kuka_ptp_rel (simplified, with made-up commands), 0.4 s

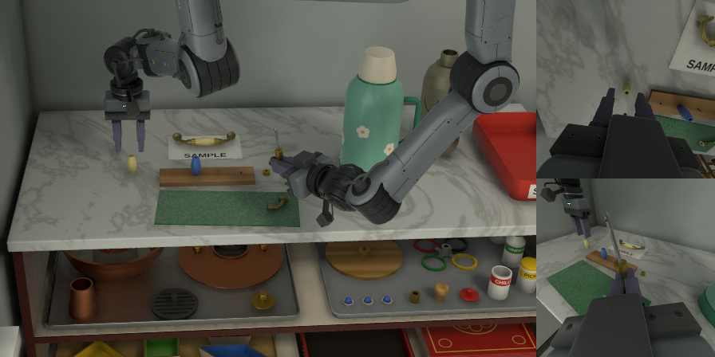R joints 4 12 -109 60 67 4 28, 217 58 107, 76 61 -21, 65 -73 21, 7. L joints 0 -11 30 83 41 -74 -64, 335 387 72, 0 0 -100, 10 -99 0, 38. Torso joints 703. Base. Camera -1371 81 1043, 85 0 -52, 2 -100 3

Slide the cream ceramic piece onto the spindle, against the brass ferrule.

R: PTP_REL {A1 0.07, A2 0.08, A3 -0.03, A4 0.20, A5 0.00, A6 -0.08, A7 -0.09}
R: GRIP(0.0)
L: PTP_REL {A1 2.83, A2 -0.64, A3 5.45, A4 -8.44, A5 -8.34, A6 6.98, A7 4.24}
